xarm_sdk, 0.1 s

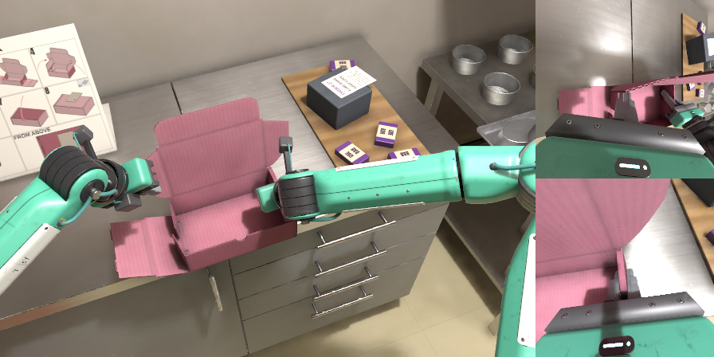R 682 -168 29, 68 0 -73, 2 -100 3, 9. L 689 73 132, 41 -43 -80, -18 -90 40, 0. Base. Camera 105 15 786, 62 -18 -76, -32 -95 -4
right.set_servo_cartesian([681.9, -168.2, 29.4, 178.0, -42.7, 2.6])
right.set_gripper_position(71)
left.set_servo_cartesian([688.8, 72.8, 132.2, 153.7, -26.4, 1.2])
left.set_gripper_position(0)
base.move(0.0, 0.0, 0.0)

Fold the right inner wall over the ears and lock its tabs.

right.set_servo_cartesian([684.0, -169.4, 15.5, 176.3, -42.1, 3.3])
right.set_gripper_position(54)
left.set_servo_cartesian([714.3, 80.0, 130.1, 153.4, -25.9, 1.1])
base.move(-0.1, 0.0, 0.0)
